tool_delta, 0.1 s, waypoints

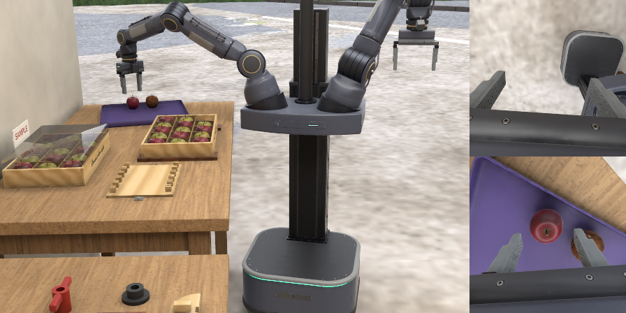R -453 488 2472, 1 100 0, 72 0 70, 68. L 585 326 1923, 0 100 0, -97 0 26, 110. Base. Camera 578, -1 31 95, 100 3 0

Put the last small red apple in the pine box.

R500500530 L500500500 B500500500
